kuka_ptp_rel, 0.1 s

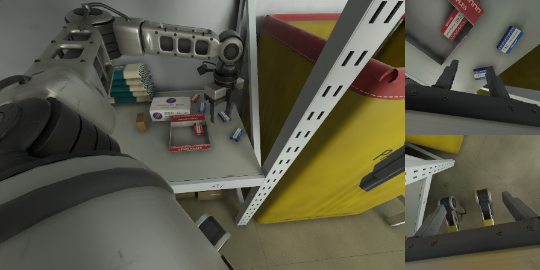R joints 110 33 -83 117 -67 98 -94, 330 -87 728, 0 0 -100, 0 -100 0, 110. L joints 107 64 -110 107 96 -84 123, 419 309 598, 0 0 -100, 99 -14 0, 55. Torso joints 46. Base. Head 47 46. Camera 95 59 920, 48 51 -72, 73 -69 0

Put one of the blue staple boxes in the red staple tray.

L: PTP_REL {A1 -0.62, A2 -1.78, A3 0.36, A4 -0.91, A5 0.17, A6 0.79, A7 5.16}
L: GRIP(65.5)
